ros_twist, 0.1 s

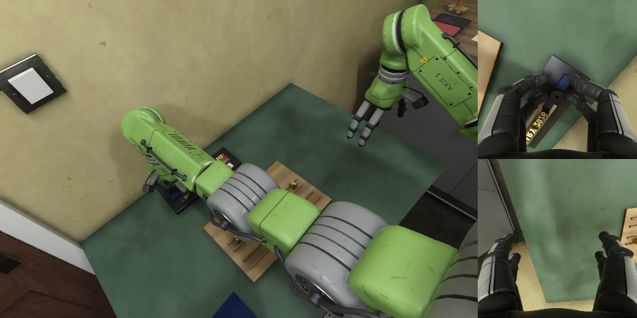R 421 -183 130, 0 0 -100, 0 100 0, 126, tips 18 -74 147, 18 74 147, -18 74 147, -18 -74 147. L 654 333 49, -4 7 -100, 80 59 1, 30, tips 19 23 147, 18 -23 147, -18 -23 147, -18 23 147. Base. Camera 160 336 703, 56 -25 -79, -57 -81 -16

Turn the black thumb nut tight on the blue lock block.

right_twist: {linear: {x: 0.000, y: 0.000, z: 0.000}, angular: {x: 0.00, y: 0.00, z: 0.00}}
right_gripper: {position: 0.126}
right_thumb: {thumb_x: 0.000, thumb_y: 0.000, thumb_z: 0.000}
right_index: {index_x: 0.000, index_y: 0.000, index_z: 0.000}
right_middle: {middle_x: 0.000, middle_y: 0.000, middle_z: 0.000}
right_ring: {ring_x: 0.000, ring_y: 0.000, ring_z: 0.000}
left_twist: {linear: {x: -0.019, y: -0.036, z: 0.008}, angular: {x: -0.05, y: -0.07, z: 2.18}}
left_gripper: {position: 0.030}
left_thumb: {thumb_x: 0.000, thumb_y: 0.000, thumb_z: 0.000}
left_index: {index_x: 0.000, index_y: 0.000, index_z: 0.000}
left_middle: {middle_x: 0.000, middle_y: 0.000, middle_z: 0.000}
left_ring: {ring_x: 0.000, ring_y: 0.000, ring_z: 0.000}
cmd_vel: {linear: {x: 0.000, y: 0.000}, angular: {z: 0.00}}
